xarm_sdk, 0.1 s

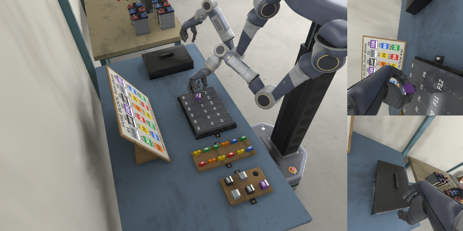R 383 -451 167, 0 1 -100, 83 -56 0, 30, tips 15 25 124, 21 69 125, 4 69 125, -12 70 122, -28 72 109. L 468 -84 88, 22 55 -81, -92 39 2, 23, tips 15 -27 124, 23 -65 125, 6 -64 126, -10 -42 56, -22 -42 51. Base. Camera 785 795 993, -13 -65 -75, -95 29 -8
right.set_servo_cartesian([383.3, -450.5, 167.2, -179.8, -0.4, 55.8])
right.set_gripper_position(265)
right.move_thumb(14.9, 24.5, 124.3)
right.move_index(21.0, 69.4, 125.3)
right.move_middle(4.1, 69.5, 125.2)
right.move_ring(-12.4, 70.1, 121.7)
right.move_little(-27.8, 72.1, 109.1)
left.set_servo_cartesian([468.0, -84.4, 88.4, 178.8, 36.2, -113.7])
left.set_gripper_position(200)
left.move_thumb(15.5, -26.6, 124.3)
left.move_index(23.4, -64.6, 125.2)
left.move_middle(5.8, -63.8, 125.7)
left.move_ring(-10.0, -42.5, 56.1)
left.move_little(-21.7, -41.6, 51.4)
base.move(0.0, 0.0, 0.0)

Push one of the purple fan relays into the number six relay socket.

right.set_servo_cartesian([383.3, -450.4, 167.2, -179.8, -0.4, 55.8])
right.set_gripper_position(268)
right.move_thumb(15.0, 24.2, 124.4)
right.move_index(20.9, 69.6, 125.6)
right.move_middle(4.1, 69.9, 125.3)
right.move_little(-27.8, 72.0, 109.1)
left.set_servo_cartesian([467.3, -85.4, 83.7, 179.0, 43.4, -113.4])
left.set_gripper_position(71)
left.move_thumb(17.0, -47.8, 117.4)
left.move_index(22.7, -54.2, 122.2)
left.move_middle(5.7, -52.5, 120.3)
left.move_ring(-10.5, -42.0, 56.6)
left.move_little(-21.0, -40.7, 52.0)
base.move(-0.1, 0.0, 0.0)
